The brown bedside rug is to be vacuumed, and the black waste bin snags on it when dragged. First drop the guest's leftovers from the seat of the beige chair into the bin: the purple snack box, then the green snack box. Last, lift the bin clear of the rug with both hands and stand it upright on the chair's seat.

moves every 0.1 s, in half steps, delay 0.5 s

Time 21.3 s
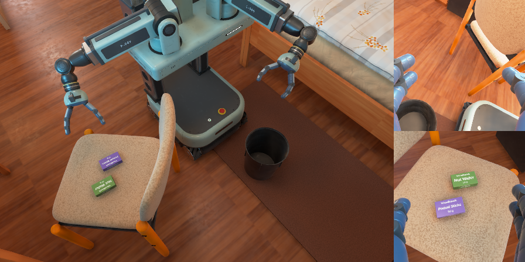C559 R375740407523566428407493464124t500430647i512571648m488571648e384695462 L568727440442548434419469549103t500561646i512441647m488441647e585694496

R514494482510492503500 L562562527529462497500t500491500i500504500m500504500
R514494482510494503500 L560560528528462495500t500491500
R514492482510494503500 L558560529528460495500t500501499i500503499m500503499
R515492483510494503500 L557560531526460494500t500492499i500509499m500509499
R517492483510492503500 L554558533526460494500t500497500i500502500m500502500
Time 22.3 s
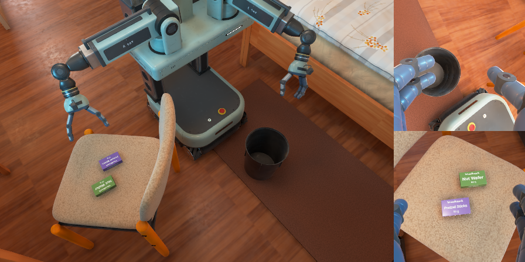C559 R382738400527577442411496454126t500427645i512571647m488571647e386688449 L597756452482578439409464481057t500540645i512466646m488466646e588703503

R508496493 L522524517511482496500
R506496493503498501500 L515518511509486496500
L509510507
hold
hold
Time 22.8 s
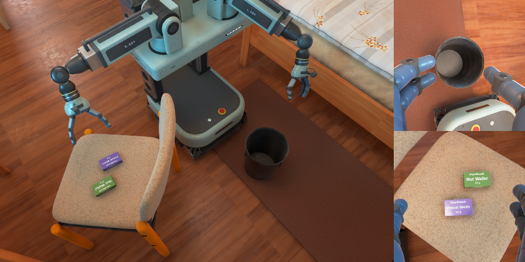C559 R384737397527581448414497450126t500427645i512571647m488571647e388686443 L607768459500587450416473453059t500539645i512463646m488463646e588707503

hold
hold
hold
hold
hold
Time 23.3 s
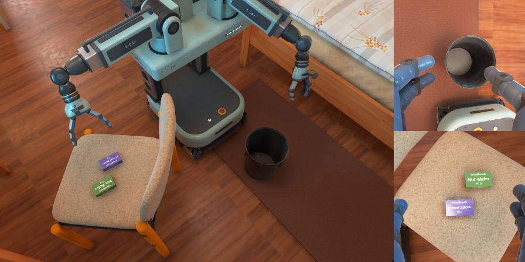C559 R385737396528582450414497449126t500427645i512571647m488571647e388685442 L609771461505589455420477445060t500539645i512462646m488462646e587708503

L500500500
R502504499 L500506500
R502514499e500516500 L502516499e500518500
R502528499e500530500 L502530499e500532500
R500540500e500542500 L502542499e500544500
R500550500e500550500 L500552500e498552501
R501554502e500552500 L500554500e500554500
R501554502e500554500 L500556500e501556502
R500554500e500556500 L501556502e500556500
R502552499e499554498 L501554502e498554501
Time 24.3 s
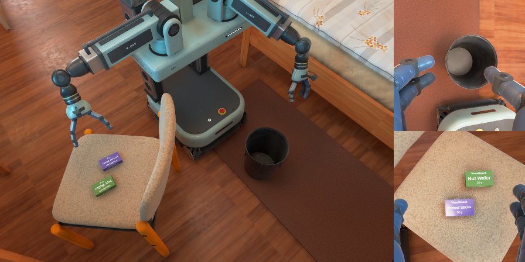C559 R385741396528582450414497449126t500427645i512571647m488571647e388690442 L610775461505589455420477445060t500539645i512462646m488462646e587713503

R502548499e499550498 L502550499e500550500
R502542499e499544498 L502542499e500544500
R500544500e499546498 L500544500e500546500
R500548500e499550498 L500548500e498550501
R500548500e499550498 L500550500e498550501
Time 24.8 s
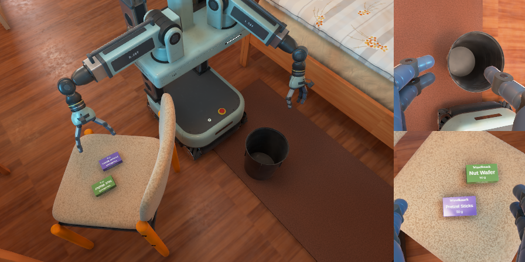C559 R385753396528582450414497449126t500427645i512571647m488571647e388702442 L609788461505589455420477445060t500539645i512462646m488462646e587725503

R500542500e499544498 L502544499e500544500
R500538500e499540498 L500538500e498540501
R500542500e499544498 L500542500e498544501
R502546499e499546498 L500546500e498548501
R502544499e499546498 L500544500e500546500
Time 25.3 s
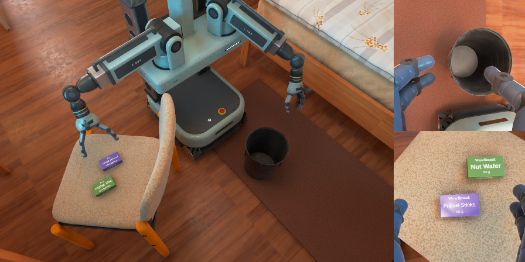C559 R385764396528582450414497449126t500427645i512571647m488571647e388712442 L610798461505589455420477445060t500539645i512462646m488462646e587736503

R502544499e499546498 L500546500e500548500
R500548500e499550498 L500550500e500552500
R500552500e499554498 L502554499e500556500
R500552500e499554498 L502552499e500554500
R500544500e500548500 L502546499e500548500
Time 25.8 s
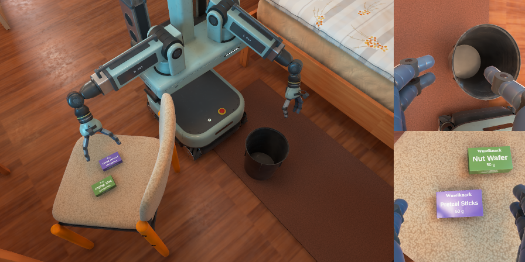C559 R385774396528582450414497449126t500427645i512571647m488571647e388722442 L609808461505589455420477445060t500539645i512462646m488462646e587745503

R500534500e500538500 L500534500e498538501
R500520500 L500520500
hold
hold
hold
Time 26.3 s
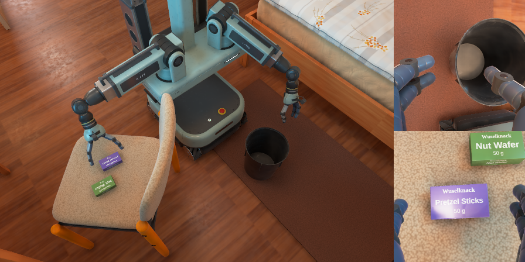C559 R385784396528582450414497449126t500427645i512571647m488571647e388731442 L610818461505589455420477445060t500539645i512462646m488462646e587754503

R503510497500498500500t500506500i500496499m500496499
R504522494
R503532492t500505500i500496499m500496499
R504534494t500503500i500495500m500495500
R502526495t500503500i500495500m500495500
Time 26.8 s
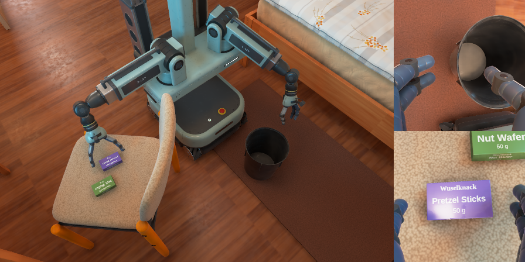C559 R385787396528582450414497449126t500427645i512571647m488571647e388736442 L610821461505589455420477445060t500539645i512462646m488462646e587759503

R503518497i500494500m500494500
Rt500503500i500495500m500495500
Rt500503500i500495500m500495500
Rt500503500i500494500m500494500
Rt500503500i500494500m500494500
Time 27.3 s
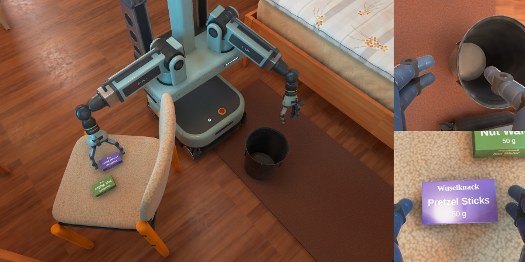C559 R386793395528582450415497448114t500434646i512565646m488565646e388740441 L610821461505589455420477445060t500539645i512462646m488462646e587759503

Rt500503500i500494500m500494500
Rt500504500i500494500m500494500
Rt500504500i500494500m500494500
Rt500504500i500494500m500494500
Ri500497500m500497500
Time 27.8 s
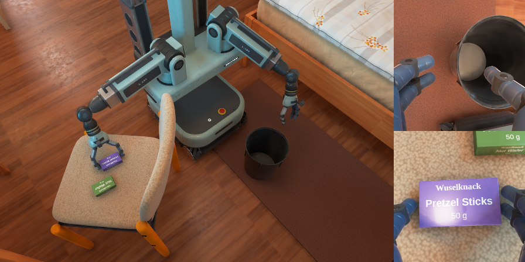C559 R386794394528582450415497448099t500439646i512555646m488555646e388742441 L610822461505589455420477445060t500539645i512462646m488462646e587759503

Rt500510501i500493501m500493501
Rt500517501i500489500m500489500
Rt500518501i500487500m500487500
Rt500520500i500485500m500485500
hold
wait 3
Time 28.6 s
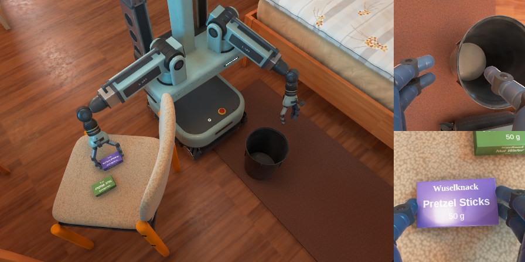C559 R386794394528582450415497448089t500443645i512550647m488550646e388742441 L610822461505589455420477445060t500539645i512462646m488462646e587759503

R505484496
R512466493500498500500
R523440487498496501500
R531420481498496501500
R539400478498494501500
R544386476498494501500
R549376472497494499500
R551374471497494499500
R551374471497492499500
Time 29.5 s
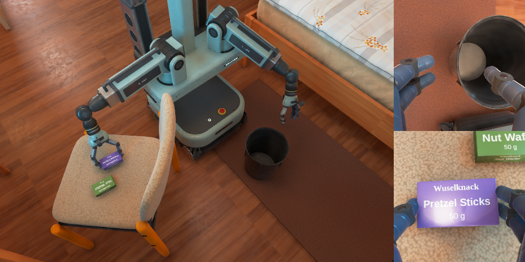C559 R388790393528582450415497447089t500444645i512550647m488550646e390738440 L610822461505589455420477445060t500539645i512462646m488462646e587759503

R552376473497492499500
R554376473497492499500
R556376472496494500500
R556376472496494500500
R556376474496494500500
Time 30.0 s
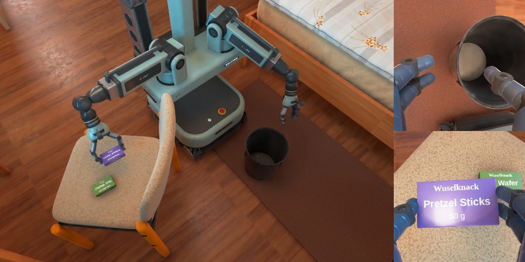C559 R398763387530581450418496443089t500444645i512550647m488550647e398715435 L610822461505589455420477445060t500539645i512462646m488462646e587759503

R557378476496492500500
R559378475496492500500
R561380474496492500500
R563380475495494498500
R566382476495494498500
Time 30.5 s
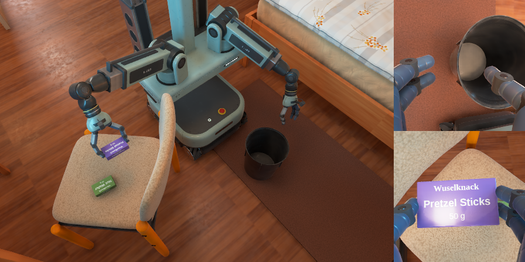C559 R409739382532580450420494440089t500444645i512550647m488550647e404699431 L610822461505589455420477445060t500539645i512462646m488462646e587759503

R570382475495494498500
R574386475495492498500
R579390476497492497500
R586398479497490497500
R596406482497490497500
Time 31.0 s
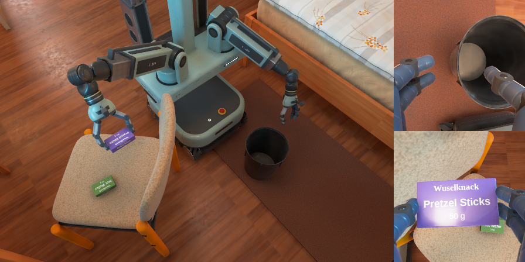C559 R422712377535579450424493436089t500444645i512550647m488550647e412677425 L610822461505589455420477445060t500539645i512462646m488462646e587759503

R607418484497488497500
R618434488499488498500
R626456494501486497500
R631478500504486499500
R631502507506486498500
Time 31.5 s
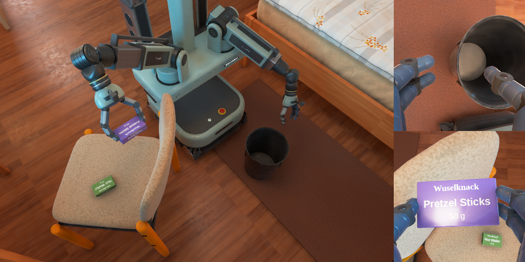C559 R438688372538577449427492432089t500444645i512550647m488550646e422657420 L610822461505589455420477445060t500539645i512462646m488462646e587759503

R628522514506486500500
R624544520506488500500
R618558527507488502500
R611570532507488502500
R604578535508488503500
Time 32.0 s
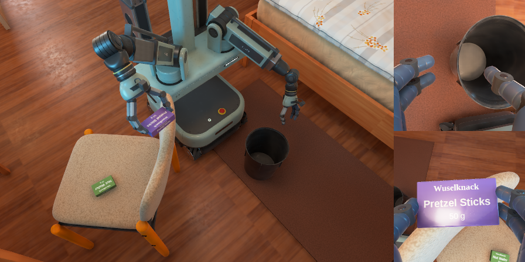C559 R464675370544577453434493426089t500444645i512550647m488550646e441646415 L610822461505589455420477445060t500539645i512462646m488462646e587759503

R598584537506490504500
R594588536506490504500
R590592538505492502500
R588594539507492502500
R586596539507492502500
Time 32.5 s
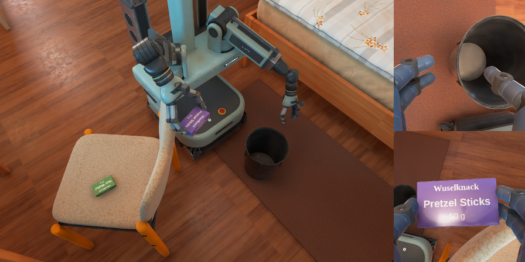C559 R491685374547579462441496419089t500444645i512550647m488550647e461654416 L610822461505589455420477445060t500539645i512462646m488462646e587759503

R584598540506490504500
R583598541506490504500
R581600541506492504500
R579600542505492502500
R577602543505492502500
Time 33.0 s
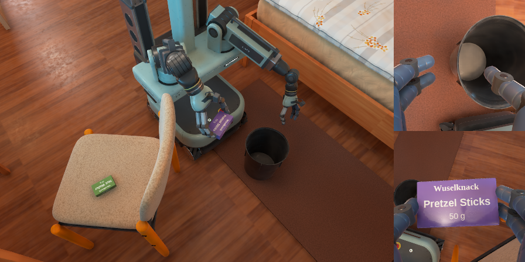C559 R513707384547583469447499415089t500444645i512550647m488550647e480673422 L610822461505589455420477445060t500539645i512462646m488462646e587759503

R575602544505492502500
R573602544505492502500
R573602544503494503500
R571604545503494503500
R569606546503494503500
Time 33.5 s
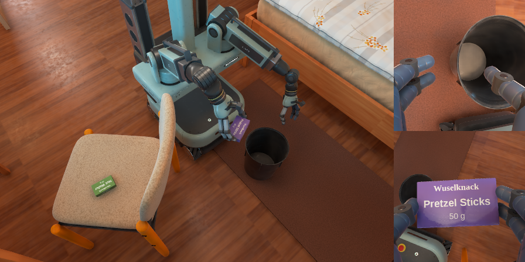C559 R529727392547585475452501412089t500444645i512550647m488550647e491687426 L610822461505589455420477445060t500539645i512462646m488462646e587759503

R566606547503494503500
R564606548503494501500
R562608549503494501500
R559610552501494502500
R557610553500494500500
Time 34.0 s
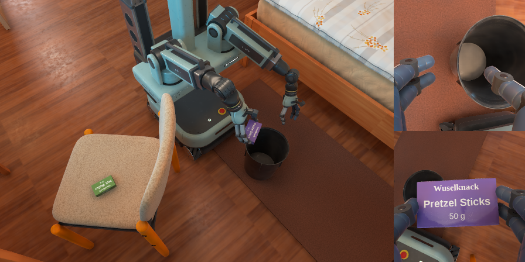C559 R547752402546587481457503410089t500444645i512550647m488550646e506709434 L610822461505589455420477445060t500539645i512462646m488462646e587759503

R553610554
R550612551499496498500
R548614552497496499500
R546616551497496499500
R543616550
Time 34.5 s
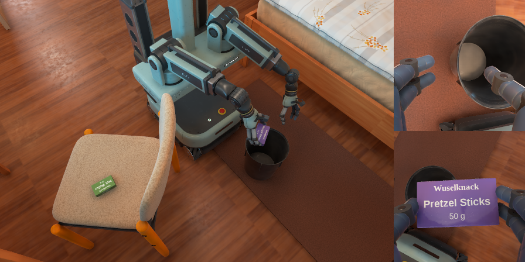C559 R560774412545588484461503408089t500444645i512550647m488550647e515723439 L610822461505589455420477445060t500539645i512462646m488462646e587759503

R540618547497498499500
R536622544497498497500
R535624540
R531626535499498496500
R529624530497498497500
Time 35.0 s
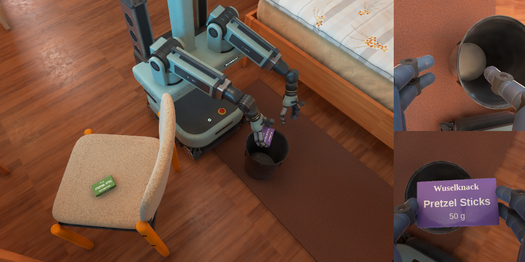C559 R571799424546588485464502407089t500444645i512550647m488550647e523743448 L610822461505589455420477445060t500539645i512462646m488462646e587759503

R524618523497498497500
R519606516
R514588509499500496500
R509570507
R506550504
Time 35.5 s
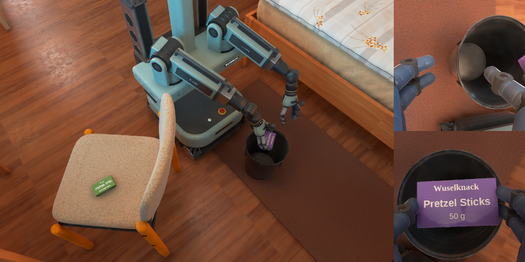C559 R579826433547587483465501406089t500444645i512550647m488550647e530765455 L610822461505589455420477445060t500539645i512462646m488462646e587759503

R503534501
R502518499
hold
hold
hold
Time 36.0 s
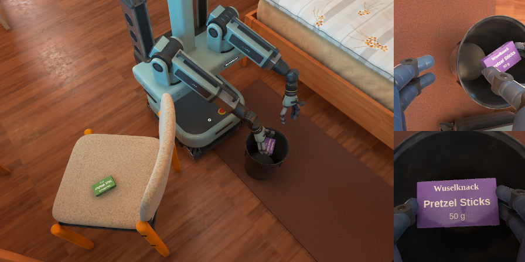C559 R584850436550585482466500406089t500444645i512550647m488550647e535786457 L610822461505589455420477445060t500539645i512462646m488462646e587759503

Rt500514501i500488500m500488500
R500494500t500505500i500496500m500496500
R497482499498500501500t500499500i500501500m500501500
R495466498t500497500i500503500m500503500
R490442495499498503500t500496500i500505500m500505500
R484420491499498503500t500486500i500517500m500517500
R476398483498498505500t500485500i500515501m500515501
